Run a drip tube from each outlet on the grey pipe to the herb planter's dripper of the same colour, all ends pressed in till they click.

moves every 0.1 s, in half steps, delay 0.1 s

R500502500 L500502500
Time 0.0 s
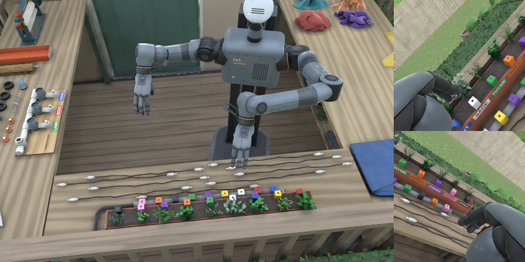C553 R439782503500600500481500402096t517487622i529606624m506607625r482607621e436794594 L533792441500600500519500598096t517513622i529394623m506393625r482393621e625751488

R500496500 L500498500
R500484500e500482500 L500484500e500482500
R500468500e500466500 L500468500e500464500
R502456501e500454500 L502456501e500454500
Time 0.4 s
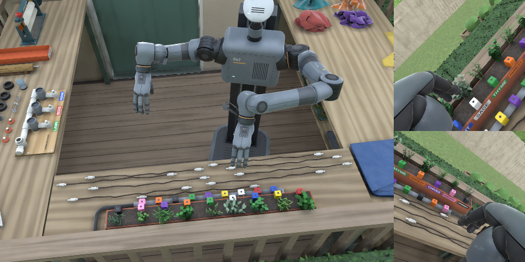C553 R439779503500600500481500402096t517487622i529606624m506607625r482607621e435792594 L533789440499600500519500598096t517513622i529394623m506393625r482393621e625750488

R502448501e498448496 L501448503e499452502
R500450500e498450496 L500450500e499454502
R500460500e498458499 L500460500e500458500
R500464500e500460500 L500464500e500460500
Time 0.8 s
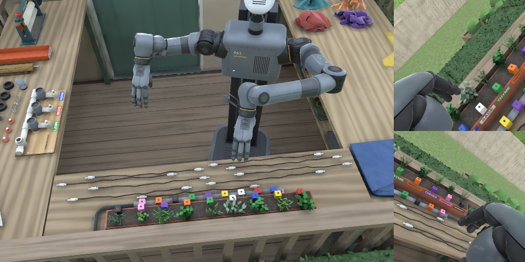C553 R439768503499600500481500402096t517487622i529606624m506607625r482607621e435782593 L533778441499600500519500598096t517513622i529394623m506393625r482393621e624740488

R500464500e500460500 L500462500e500458500
R502462501e500458500 L500462500e500458500
R502470501e502464504 L502470501e501462498
R500484500e502476504 L502484501e501474498
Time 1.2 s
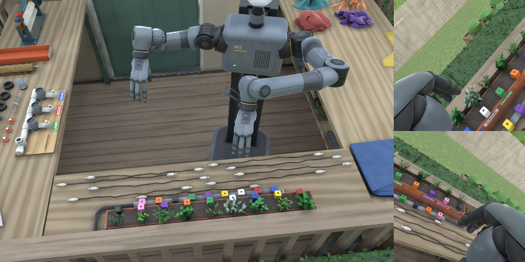C553 R439760503499600500481500402096t517487622i529606624m506607625r482607621e435773593 L533769441500600500519500598096t517513622i529394623m506393625r482393621e624731488

R500498500 L500498500
hold
hold
hold
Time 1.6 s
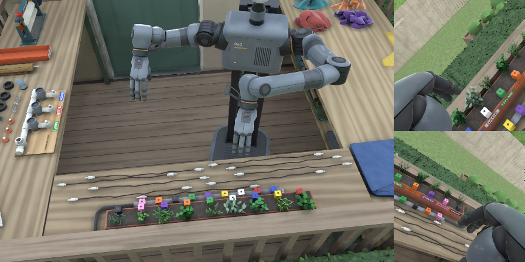C553 R439759503500600500481500402096t517487622i529606623m506607625r482607621e436771594 L533769441500600500519500598096t517513622i529394623m506393625r482393621e625728488

hold
Lm500503500
Lm500519498r501513502
Lm500547484r504545493
Li500501500m500556461r505561469
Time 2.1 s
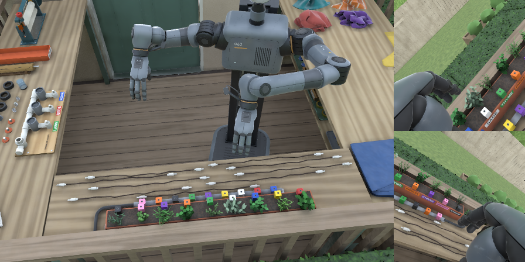C553 R439758503499600500481500402096t517487622i529606624m506607625r482607621e436771594 L533768441500600500519500598096t517513622i529394623m506399624r482396622e625728488

Lm500541455r503549451
Lm500517467r501523455
Lr500505475
hold
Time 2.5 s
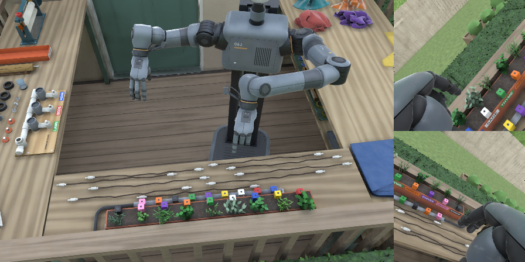C553 R439758503500600500481500402096t517487622i529606624m506607625r482607621e436771594 L533768441500600500519500598071t517513622i529395624m506456579r487459577e625728488

Lm500500499r500500497
Rm500497500
Rm500480498r501487501 Lr500500499
Rm500453484r503461495
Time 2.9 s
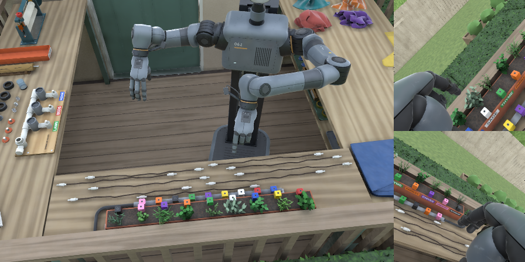C553 R439758503500600500481500402096t517487622i529606624m506605625r482606621e436771594 L533768441500600500519500598071t517513622i529395624m506456575r487460567e625728488

Ri500499500m500444461r505440469
Rm500460455r504449452
Rm500484467r501474453
hold
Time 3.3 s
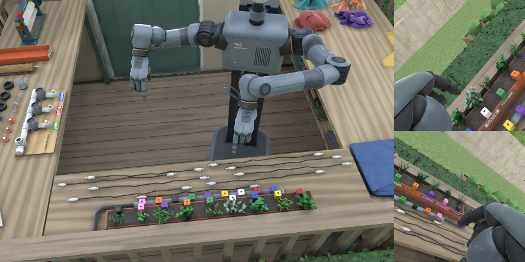C553 R439758503499600500481500402071t517487622i529605624m506545583r487542584e436771594 L533768441500600500519500598071t517513622i529395624m506456575r487460567e625728488

Rr500500491
Rr500500497
B500500497
B500500491
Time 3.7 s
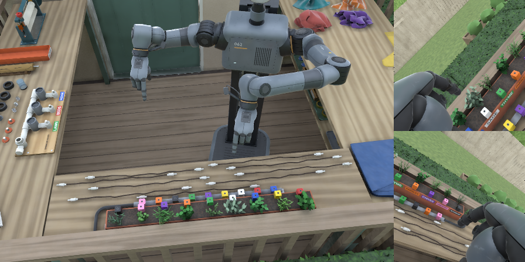C553 R439758503500600500481500402071t517487622i529605624m506544575r487540567e436771594 L533768441500600500519500598071t517513622i529395624m506456575r487460567e625728488

B500500481
B500500472
R496502502 L496502502 B500500463
B500500456
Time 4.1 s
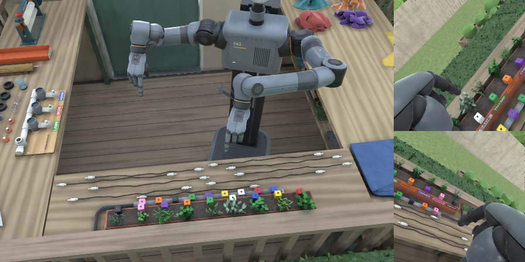C553 R434758510499600500475500403071t517487622i529605624m506544575r487540567e436770600 L524768442499600500525500597071t517513622i529395624m506456575r487460567e620728485

R498502503 B500500449
B500500443
R501502503 B500500437
L499500502 B500500431
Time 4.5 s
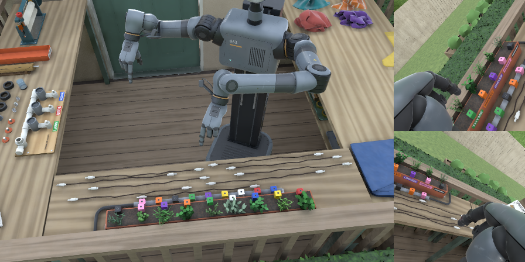C553 R423758532499600500460500408071t517487622i529605624m506544575r487540567e439771618 L502768450500600501540500592071t517513622i529395624m506456575r487460567e604728478

B500500427
B500500422
R501502503 L499502502 B500500419
B500500417
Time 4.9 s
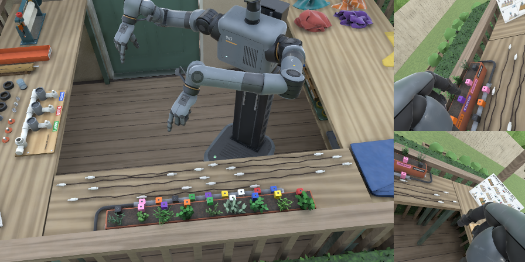C553 R414758564500600500441500419071t517487622i529605624m506544575r487540567e448771644 L472768468500600501559500581071t517513622i529395624m506456575r487460567e579728472

B500500415
B500500415
B500500416
B500500418
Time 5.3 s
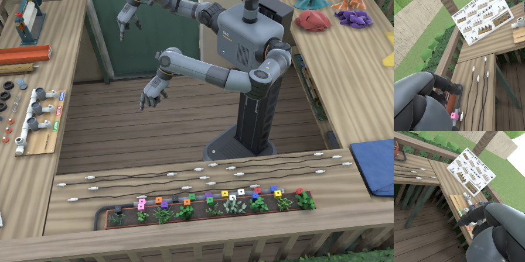C553 R412758602500600500423500436071t517487622i529605624m506544575r487540567e465771671 L445768494500600501577500563071t517513622i529395624m506456575r487460567e550728472

B500500420
B500500423
B500500427
B500500432
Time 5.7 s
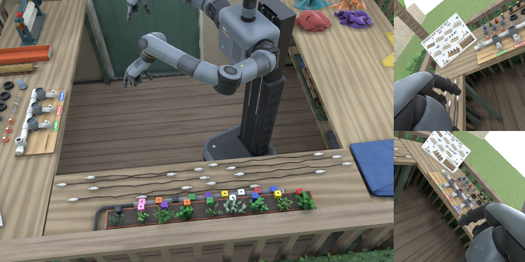C553 R420758637500600500410500456071t517487622i529605624m506544575r487540567e487771692 L426768524500600501590500544071t517513622i529395624m506456575r487460567e522728478

B500500439
R499502497 L501502498 B500500446
L502502497 B500500452
B500500459
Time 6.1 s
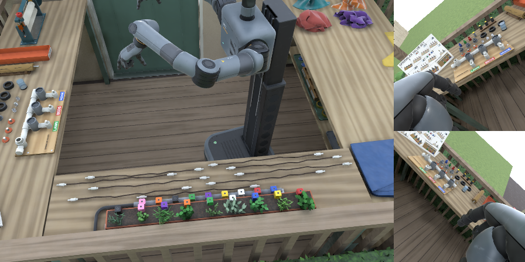C553 R430759661500600500404500473071t517487622i529605624m506544575r487540567e508771704 L417768550500600500596500527071t517513622i529395624m506456575r487460567e502728488

B500500467
L499502497 B500500476
R499502497 L501502496 B500500485
R499502494 B500500493
